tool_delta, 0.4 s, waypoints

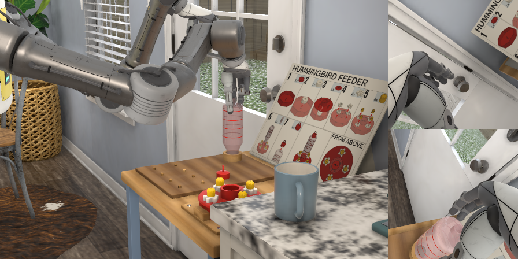R 104 341 1591, -1 100 0, 32 0 95, 71, tips 11 7 134, 26 95 136, 7 93 135, -11 43 71. L 34 196 1782, 12 95 30, -97 18 -18, 104, tips 9 10 133, 25 -112 135, 6 -113 135, -11 -113 131. Base. Camera 508, 0 25 97, 100 1 0

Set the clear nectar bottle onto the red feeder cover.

R500500513500500500486t501508500i500493500m500492500r500500500 L500500500500500500500 B500500500
